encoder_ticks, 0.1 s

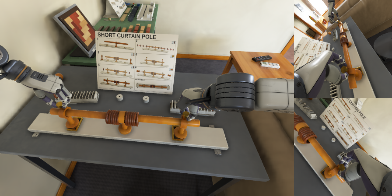R joints 98 48 -98 133 58 -71 73, 450 -101 155, -1 0 -100, 94 34 -1, 17, tips 14 30 124, 24 63 125, 6 62 125, -10 41 57, -22 41 52. L joints 72 82 -69 102 120 -74 -63, 450 367 154, 1 0 -100, -21 98 0, 18, tips 15 -29 124, 24 -63 125, 6 -62 125, -10 -42 57, -22 -41 52. Torso joints 627. Base. Camera 130 7 559, 69 7 -72, 10 -100 0
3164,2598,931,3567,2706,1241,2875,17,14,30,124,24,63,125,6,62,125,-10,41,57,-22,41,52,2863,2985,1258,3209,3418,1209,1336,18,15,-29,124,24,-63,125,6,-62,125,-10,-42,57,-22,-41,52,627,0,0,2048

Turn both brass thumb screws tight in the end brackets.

3157,2464,941,3546,2705,969,3263,3,17,43,121,23,58,124,6,58,123,-10,41,57,-21,41,52,2908,2874,1235,3095,3443,981,1054,3,15,-35,123,23,-59,124,7,-59,124,-11,-42,56,-21,-41,51,629,0,0,2048
